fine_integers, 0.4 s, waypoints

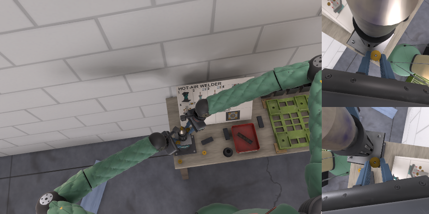R 628 -7 209, -7 41 -91, 99 16 0, 24. L 579 80 209, 5 -43 -90, -99 -15 1, 23. Camera 209 124 1621, 39 -2 -92, -32 -94 -11
62826,-676,20914,-18071,-21182,-3942,2367,57855,8024,20883,21255,-18330,4717,2329

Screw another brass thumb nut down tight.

62992,-713,21080,-18278,-21033,-4043,3359,57946,8162,20948,21213,-18468,4751,3319
